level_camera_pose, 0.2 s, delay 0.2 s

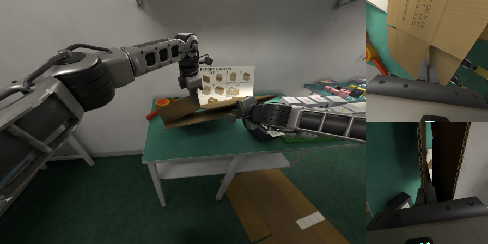R 234 309 442, -7 52 85, -39 -80 46, 3. L 45 264 462, 18 97 14, 29 8 -95, 2. Base. Head 0 40. Camera 528, 0 64 77, 100 0 0
R558577361493552585461420546003 L511566366518597514529508405002 B500500500 E500500

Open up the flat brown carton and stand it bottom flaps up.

R550570343499562578440437549000 L496551357534593516543500409000
